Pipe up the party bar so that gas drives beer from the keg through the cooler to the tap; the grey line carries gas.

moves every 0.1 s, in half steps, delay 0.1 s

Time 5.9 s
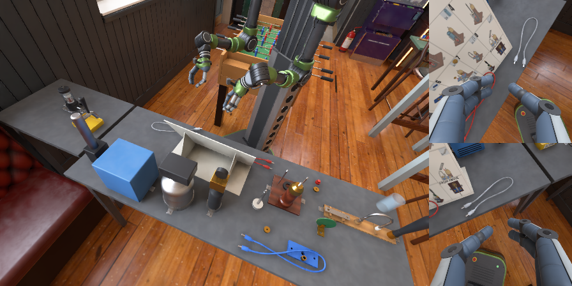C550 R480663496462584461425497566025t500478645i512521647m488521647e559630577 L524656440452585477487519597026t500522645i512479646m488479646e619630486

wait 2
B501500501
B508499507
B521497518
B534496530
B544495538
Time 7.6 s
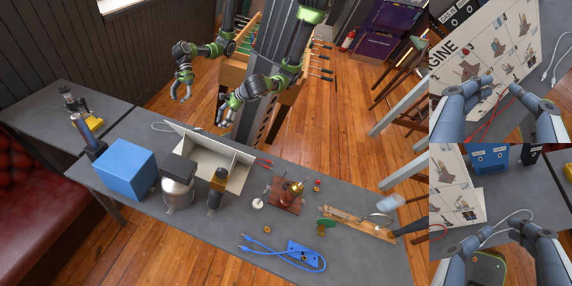C550 R462663456471584453413497549025t500478645i512521647m488521647e521630552 L516656410458585468466519592026t500522645i512479646m488479646e599630475

hold
hold
hold
R505496504
hold
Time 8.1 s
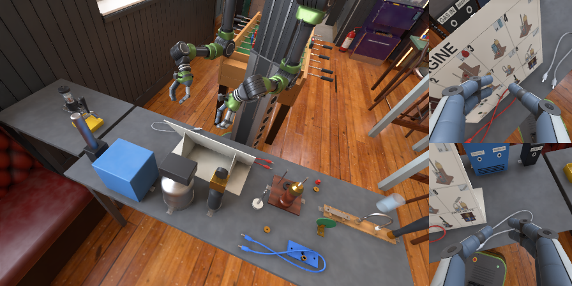C550 R461664455472584454413498549025t500478645i512521647m488521647e521630552 L515656409458585468467519592026t500522645i512479646m488479646e598630474

hold
hold
hold
R512512500501510490500 L501504502499502498500
R523524499502522482500 L501508504499504498500
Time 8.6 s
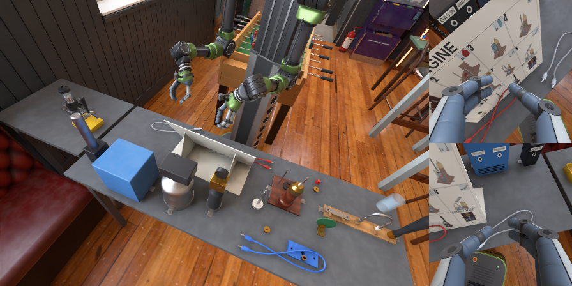C550 R461664455472584454414499550025t500478645i512521647m488521647e521630552 L515657409458585468467519592026t500522645i512479646m488479646e598630474

R538538499505534471500 L502514506496508498500
R544546498506542465500 L500520507495510496500
R548552497510550460500 L499524506495512496500
R550554496513554461500 L497528507494514494500
R552554495515556461500 L496532505494516494500
